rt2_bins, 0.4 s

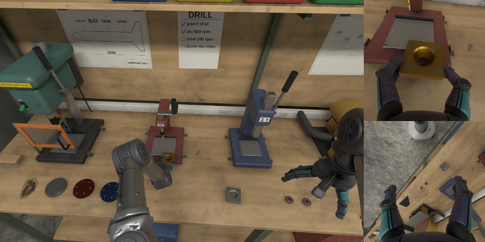R 325 17 461, 0 0 -100, 0 100 0, 83, tips 0 -50 96, 8 49 97, -8 49 97. L 316 478 55, 60 59 -54, 70 -71 0, 54, tips 0 31 96, 8 -34 97, -8 -34 97. Camera 35 62 813, 47 53 -70, 75 -66 0

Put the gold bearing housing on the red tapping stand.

0 128 128 128 128 128 128 0 128 128 128 128 128 128 128 128 128 114 148 128 127 128 131 136 128 128 128 128 128 128 128 128 128
